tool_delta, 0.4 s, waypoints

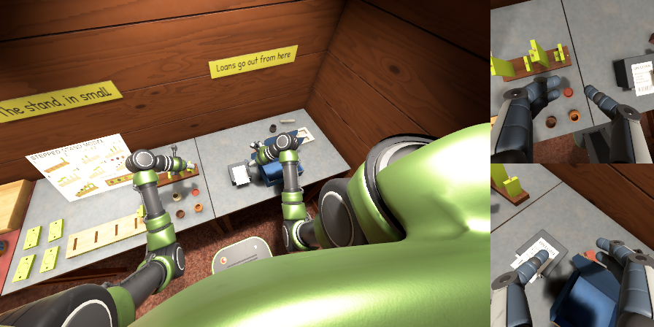R 30 698 472, -46 69 56, 50 -32 80, 71, tips 0 -45 145, 12 44 147, -12 44 147. L -287 682 381, -1 91 41, 100 0 1, 35, tips 0 27 145, 12 -26 147, -12 -26 147. Base. Head -20 59. Camera 1726, 0 86 51, 100 0 0

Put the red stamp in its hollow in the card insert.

R527514605520502449501t500500500i500501500m500501500 L500500501500500500501t500500500i500500500m500500500 B500500500
